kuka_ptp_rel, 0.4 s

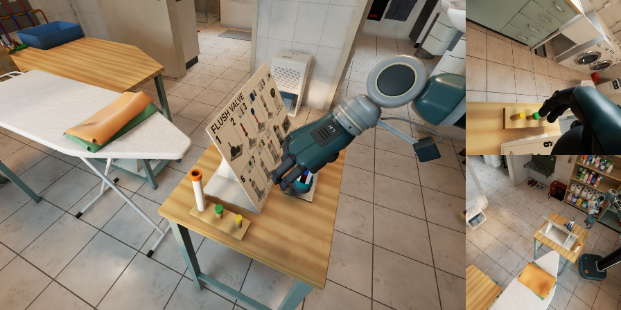R joints 110 69 -102 115 129 -69 -77, 422 -158 223, 23 8 -97, -39 92 -2, 66, tips 15 6 124, 24 87 125, 7 87 125, -10 41 66, -22 39 59. Torso joints 672. Base. Head -3 45. Camera 134 -9 576, 71 -3 -70, -5 -100 0

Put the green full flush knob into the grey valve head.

PTP_REL {A1 -1.68, A2 -9.76, A3 -2.69, A4 5.95, A5 -5.25, A6 13.80, A7 6.27}
GRIP(66.3)
SET_torso({t1 -0.9})
